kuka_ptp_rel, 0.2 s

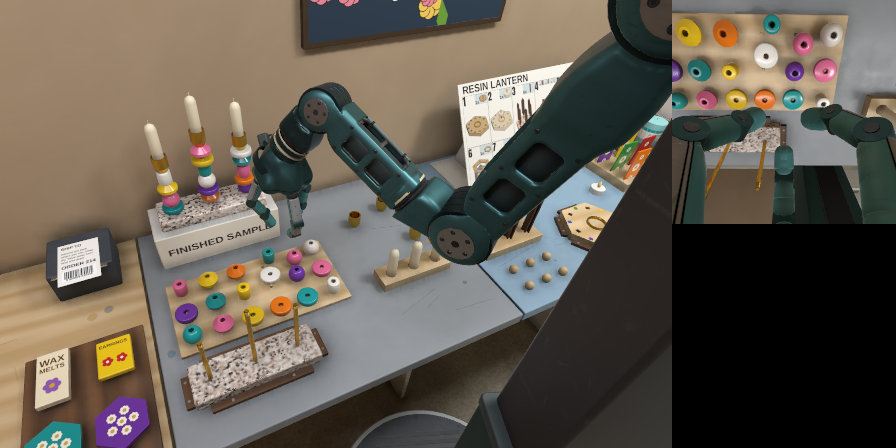R joints -53 13 109 18 -86 156, 300 349 196, 0 -1 -100, -14 -99 1, 36, tips 0 -27 151, 22 13 151, -22 13 151. Torso joints 812. Base. Camera -283 315 730, 73 -7 -68, -7 -100 3

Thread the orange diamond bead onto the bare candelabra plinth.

PTP_REL {A1 -0.52, A2 7.45, A3 -5.84, A4 2.74, A5 -2.98, A6 -3.45}
GRIP(41.3)
SET_thumb({thumb_x 0.0, thumb_y -11.7, thumb_z 3.6})
SET_index({index_x 14.1, index_y 7.3, index_z 6.2})
SET_middle({middle_x -14.0, middle_y 8.3, middle_z 6.2})
